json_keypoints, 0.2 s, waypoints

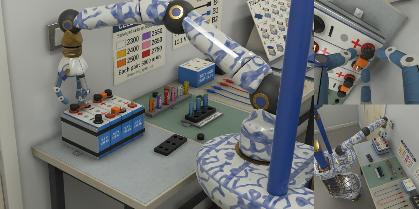R 646 171 160, 1 0 -100, 100 -2 1, 41, tips 0 -27 146, 23 13 147, -28 14 148. Base. Camera -502 1179 853, 57 -70 -43, -77 -63 2
{"arm": {"points": [644.5, 171.6, 279.6, 614.9, 171.9, 159.3, 676.1, 170.8, 159.9], "thumb": [0.0, -27.3, 146.4], "index": [23.4, 13.1, 146.5], "middle": [-28.3, 14.2, 147.6]}, "base": [0.0, 0.0, 0.000]}

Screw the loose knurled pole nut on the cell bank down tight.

{"arm": {"points": [613.0, 147.4, 301.4, 594.1, 149.4, 179.0, 654.6, 150.6, 184.8], "thumb": [0.0, -27.9, 146.4], "index": [24.2, 13.4, 146.5], "middle": [-25.0, 14.1, 147.1]}, "base": [0.1, 0.0, 0.000]}
